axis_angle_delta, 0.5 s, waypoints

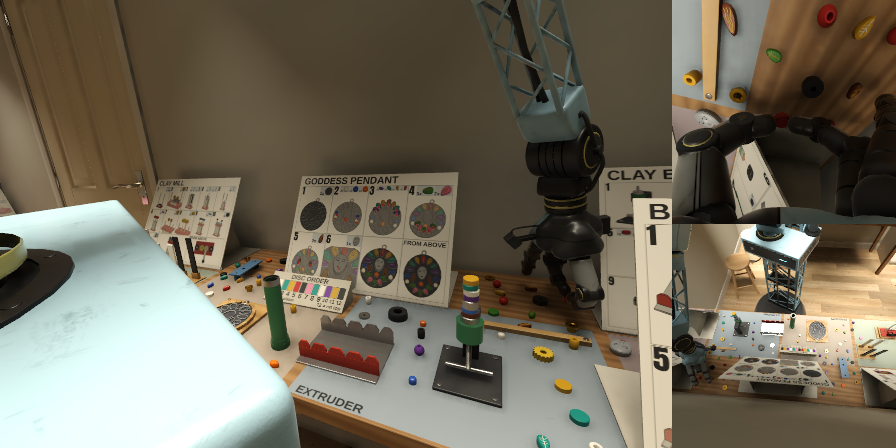R 815 0 817, 16 -7 -98, 73 68 7, 12, tips 0 -21 158, 30 112 167, 0 14 161, -30 111 167. Camera 153 -163 1141, 59 77 -26, 78 -62 -8

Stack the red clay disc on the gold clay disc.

position: -11.1 1.6 8.5; rotation: -0.01 0.07 -1.00 6.8; gripper: 0.0; thumb: 0.0 0.2 -0.1; index: 0.0 -0.1 0.0; middle: 0.0 -0.4 -0.1; ring: 0.0 -0.1 0.0
